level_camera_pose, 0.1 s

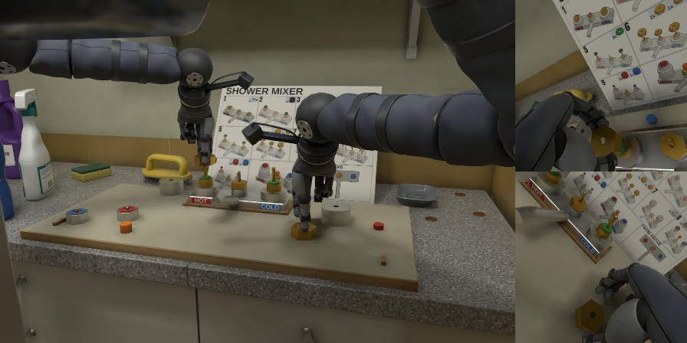R 79 280 723, -1 100 0, 4 0 100, 54, tips 15 12 124, 24 81 126, 7 82 125, -10 40 66, -21 39 59. L -121 210 926, 0 100 0, 13 0 -99, 35, tips 15 -21 124, 24 -71 125, 6 -71 125, -11 -42 56, -22 -42 51. Camera 335, 0 26 97, 100 1 0
R520570431499600500504500600054t500500500i500500500m500500500r500500500l500500500 L470552482500600500513500401035t500500500i500500500m500500500r500500500l500500500

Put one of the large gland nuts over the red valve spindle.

Rt500499500l499500500 L470556482500600500513500401021t503478495i499511498m500511496
